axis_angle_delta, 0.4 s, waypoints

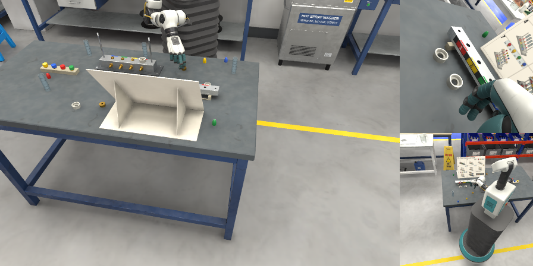R 412 -297 919, 0 -1 -100, 99 -14 0, 38, tips 15 20 124, 23 73 125, 6 73 125, -10 40 66, -22 39 60. Base. Camera 1522 -836 1663, -60 36 -71, 51 86 1

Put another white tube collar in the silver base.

position: 11.9 3.7 -0.2; rotation: 0.02 0.00 1.00 26.4; gripper: 3.8; thumb: 0.0 0.0 0.0; index: 0.0 0.0 0.0; middle: 0.0 0.0 0.0; ring: 0.0 0.0 0.0; little: 0.0 0.0 0.0
base: 0.0 0.0 0.0
